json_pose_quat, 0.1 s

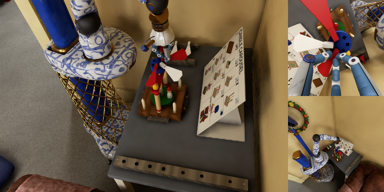R 442 4 1057, -2 9 -100, -71 70 8, 5, tips 0 -19 146, 5 3 146, -6 3 145. Base. Camera 839 -630 1694, -43 49 -75, 84 52 -14
{"arm": {"position": [0.442, 0.004, 1.057], "rotation": [0.009, -0.383, 0.923, 0.046], "gripper": 0.005, "thumb": [0.000, -0.019, 0.146], "index": [0.005, 0.003, 0.146], "middle": [-0.006, 0.003, 0.145]}, "base": [0.000, 0.000, 0.000]}

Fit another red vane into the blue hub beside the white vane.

{"arm": {"position": [0.442, 0.004, 1.058], "gripper": 0.004, "thumb": [0.000, -0.018, 0.143], "index": [-0.002, -0.001, 0.140], "middle": [0.000, 0.000, 0.141]}}
